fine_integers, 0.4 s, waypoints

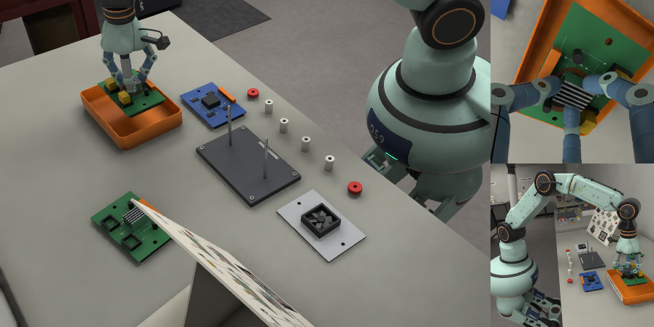R 533 -274 90, 1 -1 -100, 99 14 1, 26, tips 0 -21 145, 18 10 145, -18 10 145. Base. Camera 751 629 732, -34 -63 -70, -88 48 0
53340,-27399,9036,20504,23674,13,2555,0,-2060,14487,1837,985,14547,-1830,1007,14514,0,0,0

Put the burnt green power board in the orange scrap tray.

53688,-27750,4857,20501,23666,18,1073,0,-1064,14026,137,185,13647,-230,307,13714,-1,1,0
